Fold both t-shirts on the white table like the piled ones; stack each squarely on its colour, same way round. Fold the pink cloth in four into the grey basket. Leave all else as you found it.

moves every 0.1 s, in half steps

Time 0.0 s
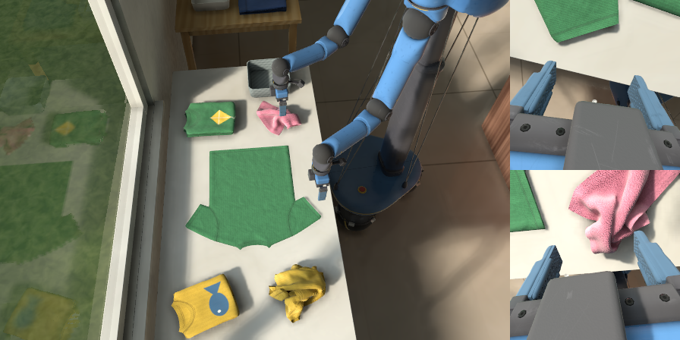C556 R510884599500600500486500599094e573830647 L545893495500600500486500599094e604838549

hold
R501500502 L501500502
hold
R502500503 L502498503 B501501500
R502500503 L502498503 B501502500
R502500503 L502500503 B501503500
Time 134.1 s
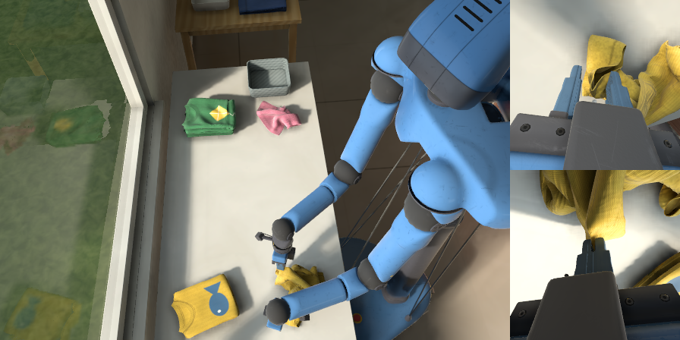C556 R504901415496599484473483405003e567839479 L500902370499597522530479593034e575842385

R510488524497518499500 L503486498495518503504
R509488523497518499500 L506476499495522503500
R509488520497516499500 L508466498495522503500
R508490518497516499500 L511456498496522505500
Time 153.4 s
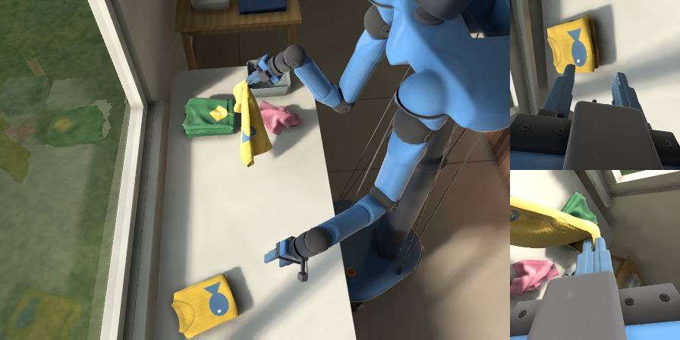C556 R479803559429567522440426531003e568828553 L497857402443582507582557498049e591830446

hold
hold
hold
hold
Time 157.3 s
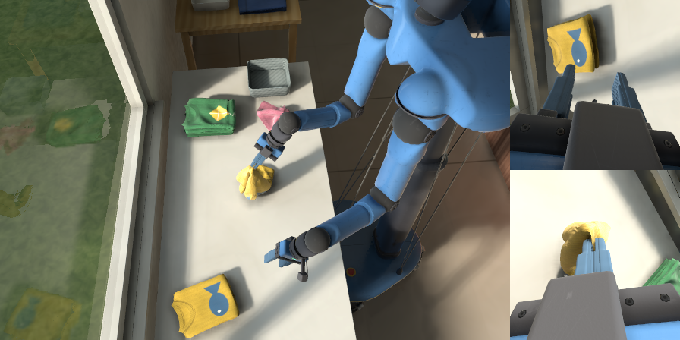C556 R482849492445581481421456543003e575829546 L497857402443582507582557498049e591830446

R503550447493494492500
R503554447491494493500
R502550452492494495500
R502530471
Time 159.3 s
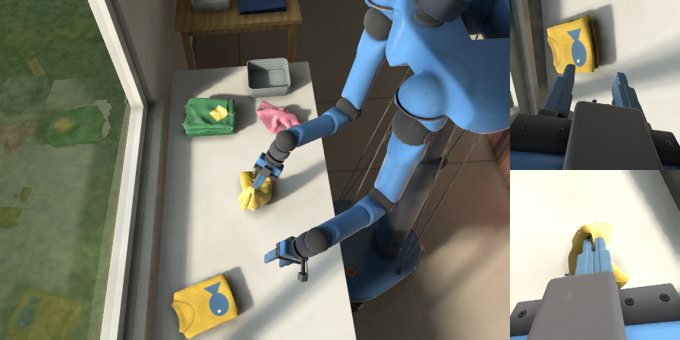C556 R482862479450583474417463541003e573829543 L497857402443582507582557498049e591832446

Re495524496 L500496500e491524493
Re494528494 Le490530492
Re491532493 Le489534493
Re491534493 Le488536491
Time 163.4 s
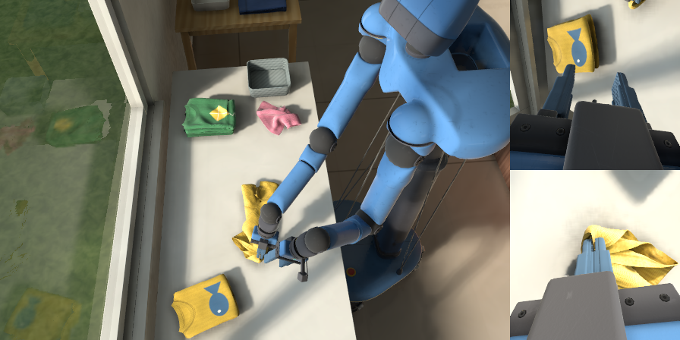C556 R485909431479594473404486524003e545825503 L497857403443582507582557498049e581857438

hold
hold
hold
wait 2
R501500502500500500511 L501502502501500497500
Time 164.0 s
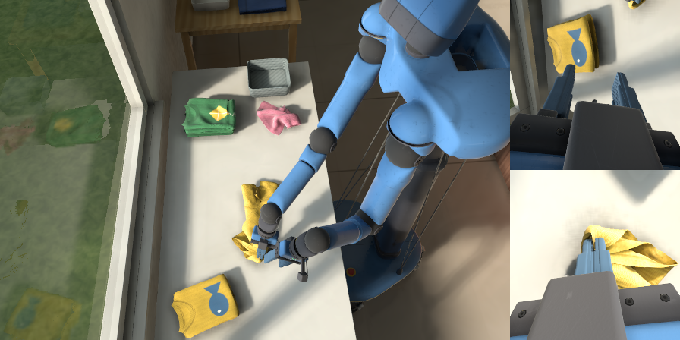C556 R484909430479594473404486524003e545825503 L497857402443582507582557498049e581857438

R500500500500500500524 L501504502501498497500
R500498500 L501506502501498497500
R500496500500500500533 L501510502502498496500
R501496502500498500500 L500510504501496495500
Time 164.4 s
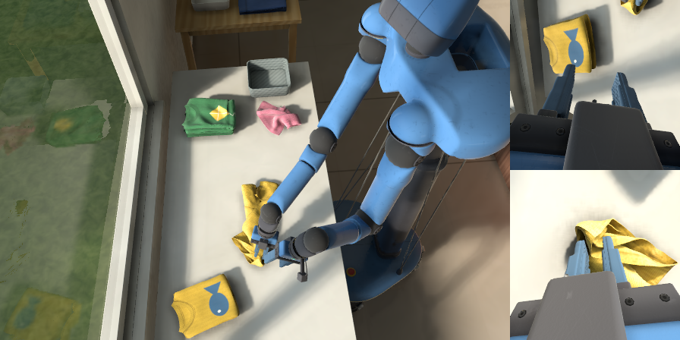C556 R484909431479594473404486524028e545826503 L497859403445583508583555500049e581857438

R501490502499498503511 L499510505501496495500
R500474504500496504500 L498514508503494494500
R503458510501492506503 L497518511502492492500
R504444514501492506500 L496520514502492492500
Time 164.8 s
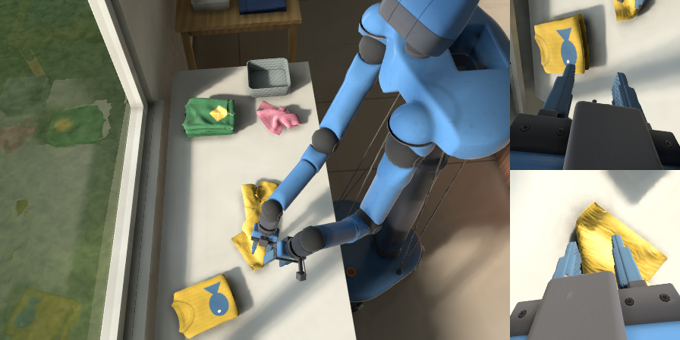C556 R485903431477594473404483520042e548831507 L497862404449586506586551505049e581857439

R504440519501492506503 L495522515504494491500
R502446520501492506500 L496522516504494491500
R501460521503490505500 L492522518504492491500
R496472521505486509500 L491522519504490491500
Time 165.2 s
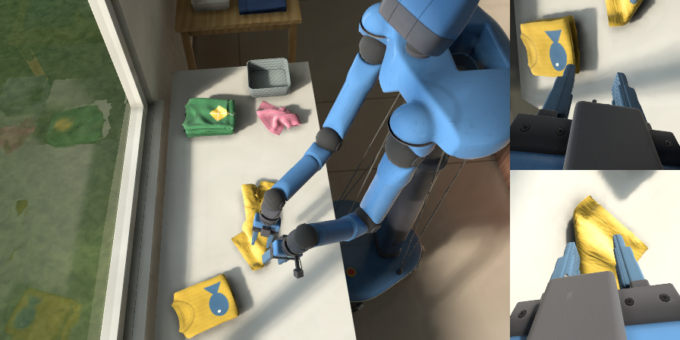C556 R485892436475593472403478513045e552837513 L495867408455589506589544511049e580857440

R494480525508482509500 L492520521504488491500
R492482530510480508500 L491520524504488491500
R492484533510480508500 L490520527504488491500
R489486537510480508500 L489518529504488491500
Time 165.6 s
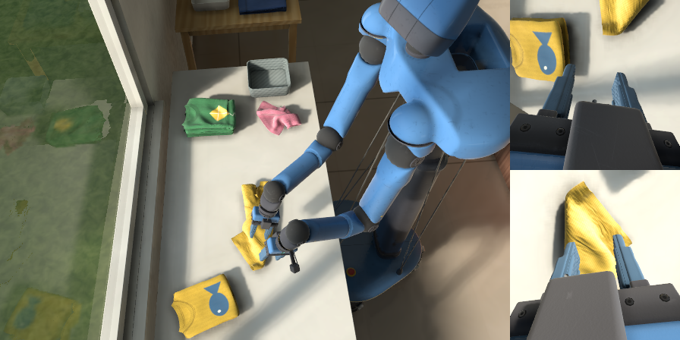C556 R484888442472593474404471498045e553840516 L493872413461592505590537520049e579856441

R485486541508480509500 L488520530504488491500
R483488545508480509500 L484520532504490491500
R482488548510480508500 L484520535504490491500
R481490551510480508500 L485518537504488491500
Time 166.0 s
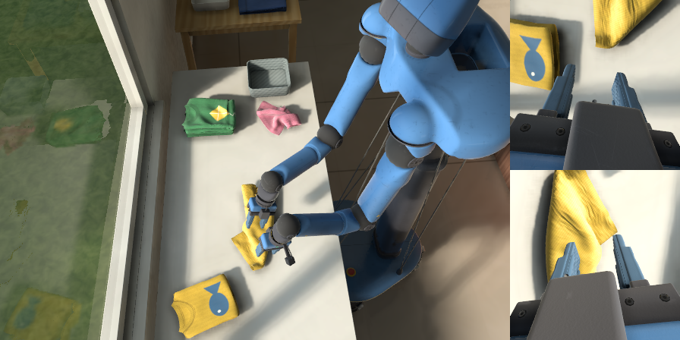C556 R480885452470592476408465481045e554843521 L490876420467594505591530529049e576856442

R477492555510480508500 L484518540505488492500
R476494558510480508500 L481518543503488494500
R473494560510480508500 L481520543504488491500
R470496564508480509500 L481520546504488491500
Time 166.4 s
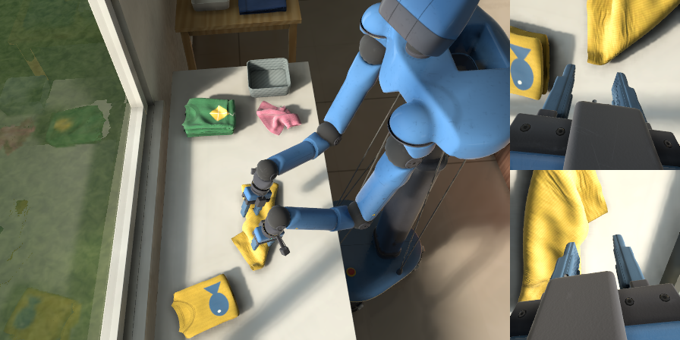C556 R475884463468592477414462466045e554845527 L486880428472596505589524537049e573855444

R473498560508482509500 L480518544505490492500
R483498538506488506500 L488510528502494496500
hold
hold
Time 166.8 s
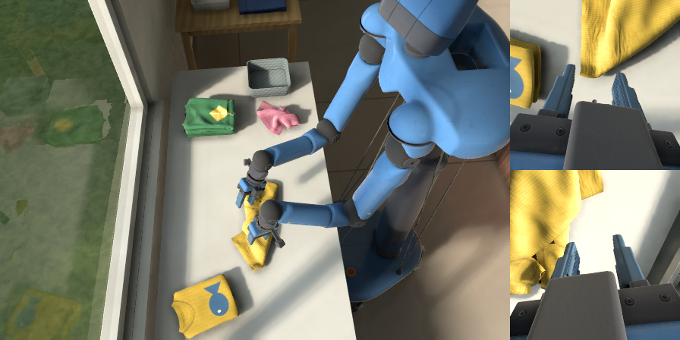C556 R470883473466591478421459455045e554847531 L483883436476597505588519544049e571855445

L501500497
hold
hold
R502498511500498500500 L495498503502494499500
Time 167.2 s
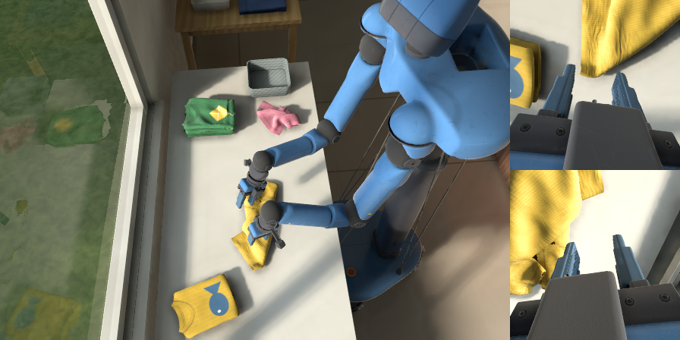C556 R470883473466591478420459455045e554847531 L483883435476597505588519543049e571855445

R504496519501496502500 L491498505501486497500
R506494522503494501500 L491500505501484497500
R506492522503494501500 L490500506503482498500
R505492525502492503500 L490500506503478498500
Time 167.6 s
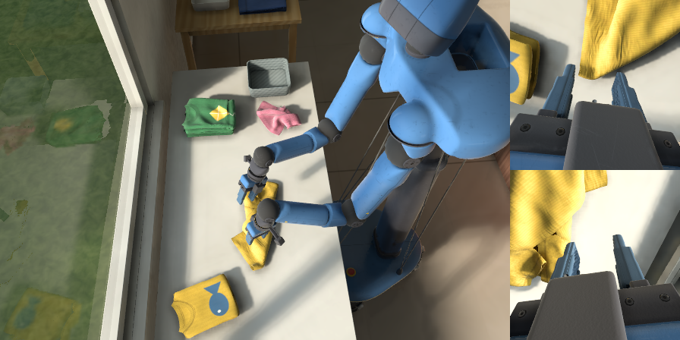C556 R471882477466591478423459452045e556848533 L481883436477597504583517554049e568854445

R506494529504492502500 L489500509502478496497
R506494529504492502500 L487500510502476496500
R506492529504492502500 L486498508502474496500
R507492531504490502500 L486500508502474496500
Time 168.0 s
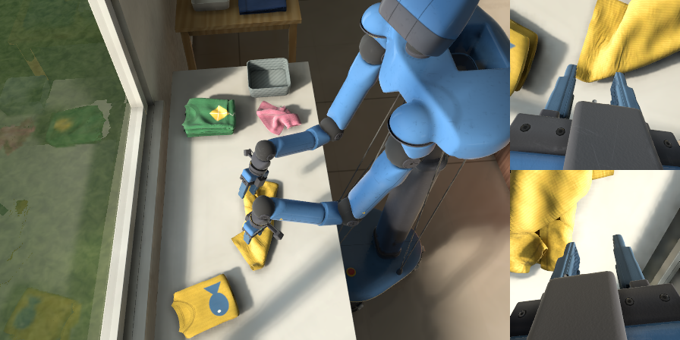C556 R473881484465591478427459446045e558850537 L478883438479598502571514569046e565853446

R506492529504490502500 L486500511503472498500
R507492528504490502500 L486502511503470498500
R507492528504490502500 L486502511502470496500
R506492529504490502500 L486500511504470495497
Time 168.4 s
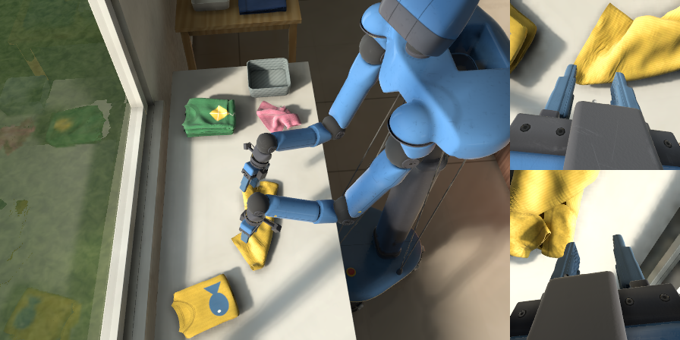C556 R474879490465591478432459439045e560852540 L475884440482598500555510583046e561852446

R505492527504488502500 L486500511504470495500
R504492523504488502500 L486502511504468495500
R503492521505490504500 L484502512502468496500
R503494521505490504500 L487502513502468496500
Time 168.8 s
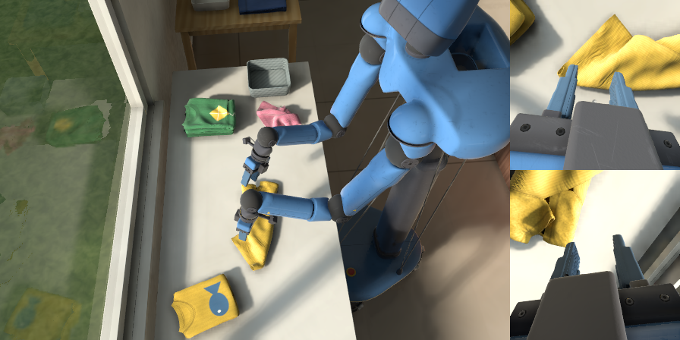C556 R475877495465591478439459432045e562853542 L471884443485599499533506594043e556850447

R504494519504488502500 L487502513502468496500
R504494519504488502500 L486502511501468495500
R501494518505490504500 L486504511500468496497
R502494515505490504500 L487504513500468496500
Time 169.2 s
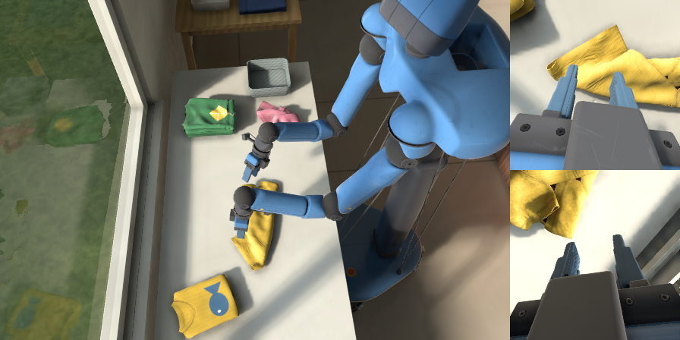C556 R475876500464591477446460426045e563853544 L468885445489599496509505599043e552847448

R503494517504488502500 L488506512500468496500
R503494517504488502500 L488506512500468496500
R501496513504490502500 L488508512500470496500
R502496511502490503500 L488506512500472496500
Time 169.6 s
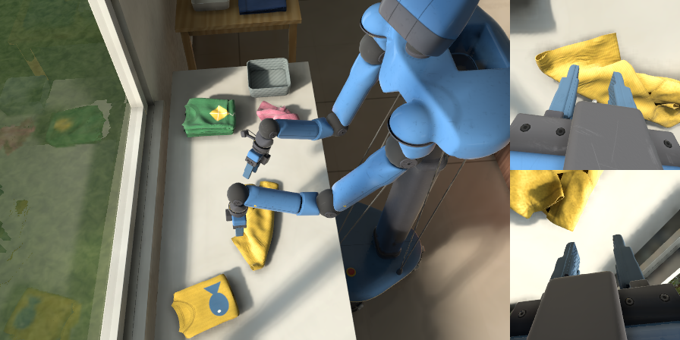C556 R476875503464590477453461420045e564854545 L465887448494600494485505599040e547845450

R502496511503490505500 L490508511500472496500
R502496511505492504500 L490508511500472496500
R501496509504492502500 L490508511500474496497
R501496506504492502500 L490506511500476496500
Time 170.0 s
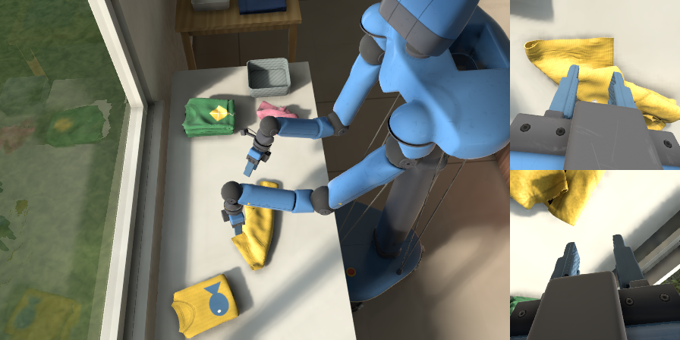C556 R476874505463590477460462416045e565854546 L463889450499600493465506594040e542842451

R501496506504492502500 L492508510500478496500
R500496504503492501500 L493506509499480498500
R499498503501492502500 L495506508499480498500
R501498502502494503500 L494506506501482497500
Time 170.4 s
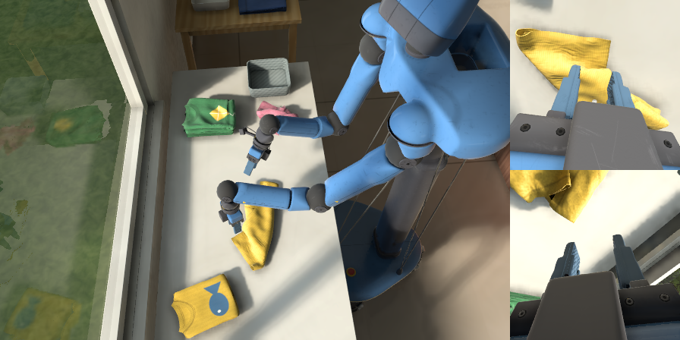C556 R476874506463590476466463413045e565854547 L461890452503600493450508586037e539839452

R501498502503496501500 L494504506501484497500
hold
R500498500500498500500
L500500500
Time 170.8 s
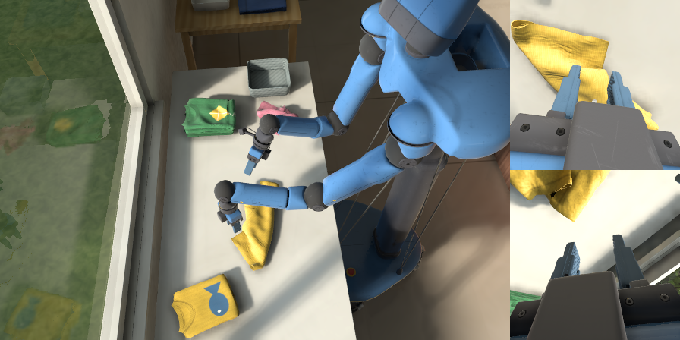C556 R476873506463590477468464412045e565854547 L460891453505600493444508583037e537838452

hold
hold
R500510500e503508501 L500508500e500508500
R500524500e503524501 L500524500e500524500
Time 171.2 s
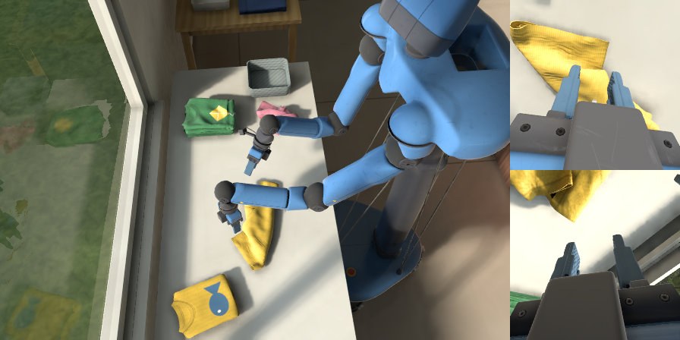C556 R476875506463590476468464412045e565855547 L460893453505600493445508583037e537838452

R500538500e503538501 L500538500e501538502
R500548500e504544502 L500548500e501544502
R500554500e505544501 L500552500e501544502
R500548500e503542501 L500548500e500542500
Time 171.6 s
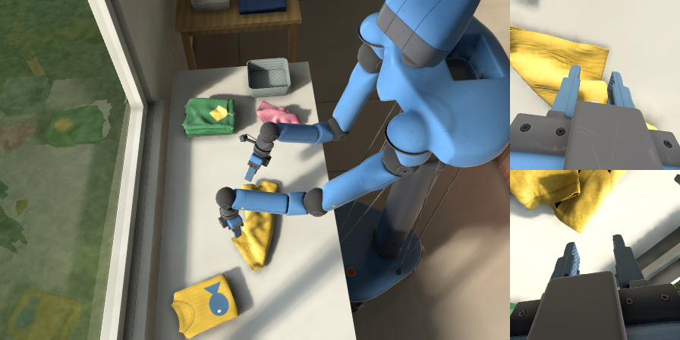C556 R476886506463590476468464412045e566864547 L460904453505600493445508583037e537847452

R501540502e502542499 L500540500e500542500
R503538501e500542500 L500538500e500542500
R502538499e500542500 L500538500e500542500
R500532500e497540499 L500532500e500542500
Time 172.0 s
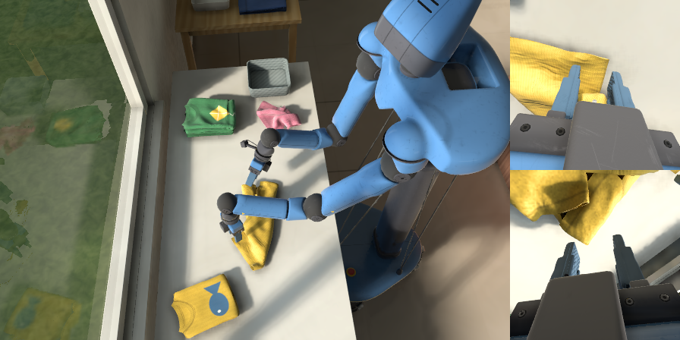C556 R476895506463590476468464412045e566873547 L460912453505600493445508583037e537856452

R500518500e496528498 L500516500e500530500
R500504500
hold
L503500501
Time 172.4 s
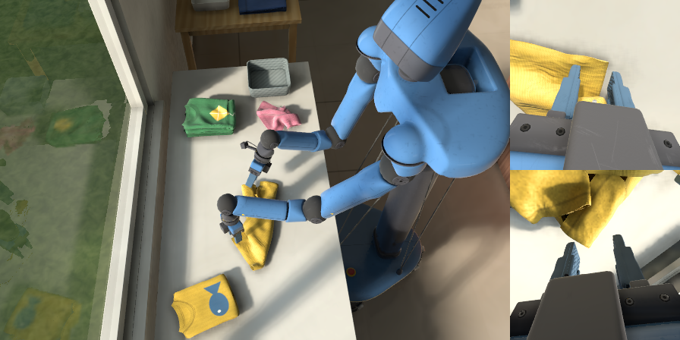C556 R476896506463590476468464412045e565876547 L460913453505600493445508583037e537860452

hold
R500500500
L502506499
L502514496
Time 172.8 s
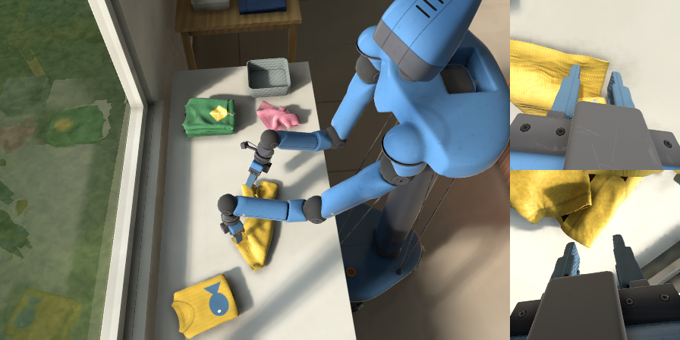C556 R476896506463590476468464412045e565876547 L461915453505600493445508583037e538860452

L502518496498498501500
L503520498
L503516498
hold
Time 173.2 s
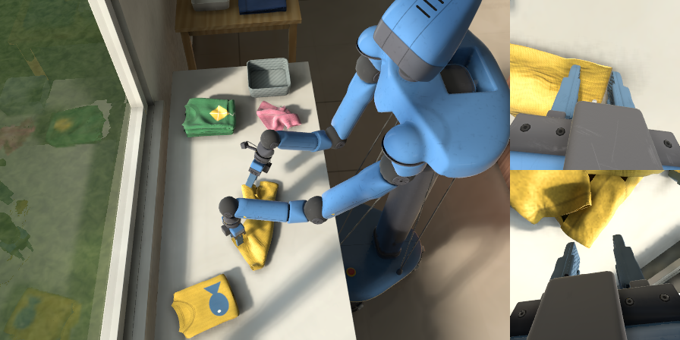C556 R476896506463590476468464412045e565876547 L461918452504600493444509582037e538861452

hold
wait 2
L502504499
L502506499
L500506500
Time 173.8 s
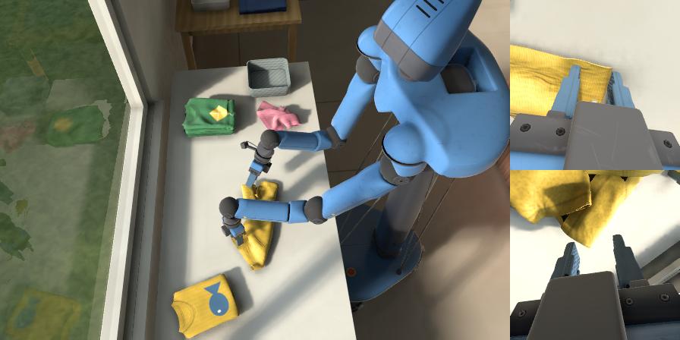C556 R476896506463590476468464412045e565876547 L461919452504600493444508582037e539861452

L500508500
hold
L502506499
L502506499499500498496
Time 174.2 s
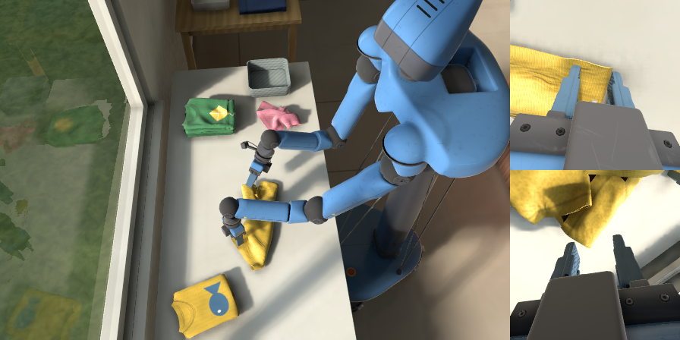C556 R476896506463590476468464412045e565876547 L461919452504600493444508582037e538861452

hold
L503506498499500498490
L504506495499500498490
L504506495500500500490
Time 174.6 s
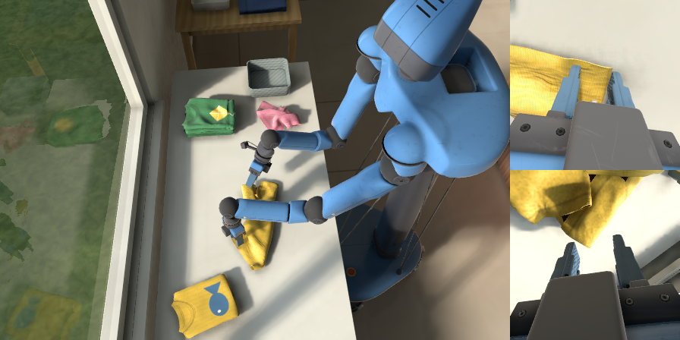C556 R476896507463590476468464412045e565876547 L461919452504600493444509582037e538861452

L504506495
L504506495499500498500
L504506495499500498490
L504506495499500498490
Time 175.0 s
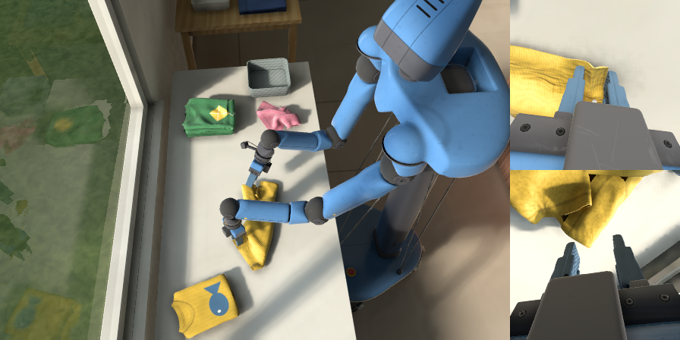C556 R476896506463590476468464412045e565876547 L462919451504600493444508582027e539861452

L504506495
L504508495499500498490
L504508495499500498490
L506506494500500500491
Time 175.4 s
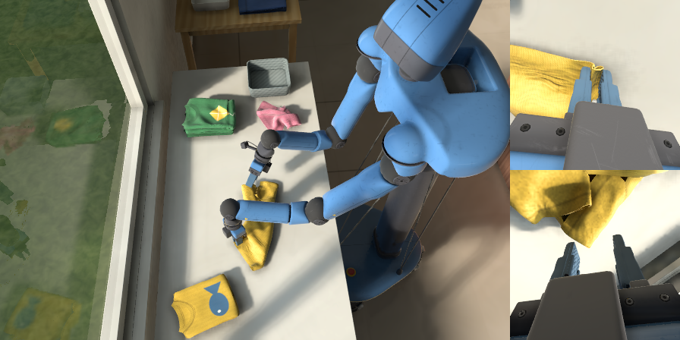C556 R476896506463590476468464412045e565876547 L462919451504600492444509582008e539862452

L506506494500500500493
L505506492
L505506492
L504508495
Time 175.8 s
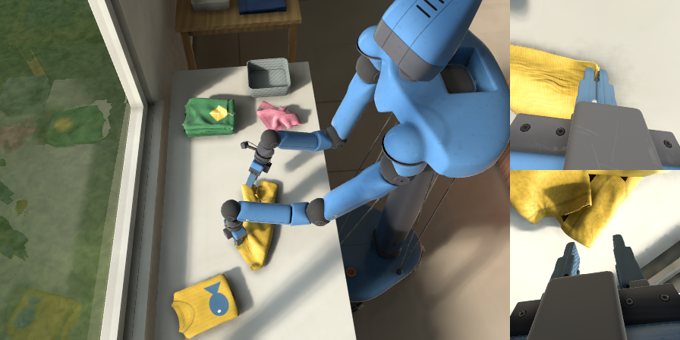C556 R476896507463590476468464412045e565876547 L463919449504600492444509582005e540862451

hold
hold
R501494497 L504496500499502503500
R502486496502500499497 L506482499500504507500
R503482498 L508470498499504510500
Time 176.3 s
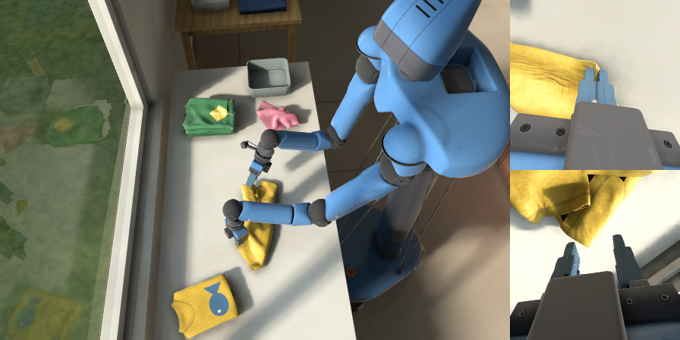C556 R476894506464590477468465412045e564876546 L464917449501600492445507583005e543864451

R505480497502500499500 L510462497498504513500
R507480496502500496500 L513460499497504515500
R504480495 L518460499497506515500
R501482495 L521460497496508514500
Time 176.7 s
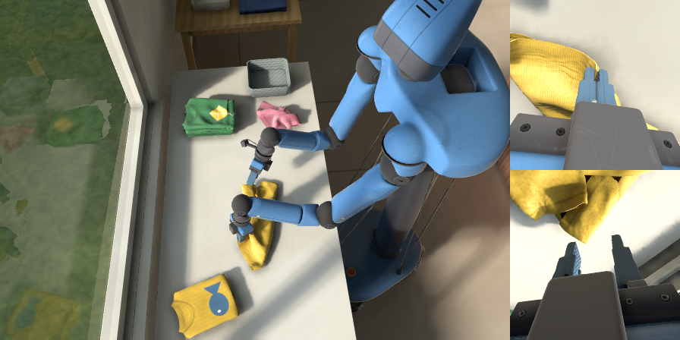C556 R477890505465591478468466412042e562875545 L467909449490599491447503585005e550869451

R500484493502496499500 L525458495496510514500
R502484492 L533454492497514515500
R504484491500496500500 L543452491497514515500
R503484489500494500500 L551454488497514515500
